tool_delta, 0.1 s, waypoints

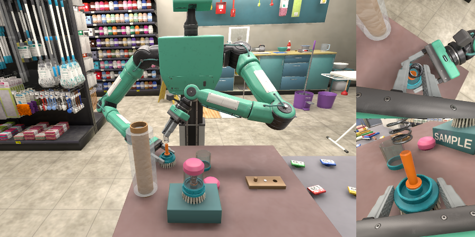R -65 537 828, 82 29 -50, -52 1 -85, 75. L -64 412 827, -57 78 -26, -41 0 91, 22. Camera 573, -1 38 92, 100 3 0

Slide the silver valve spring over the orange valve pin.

R500500501501501499495 L498502502500500500497
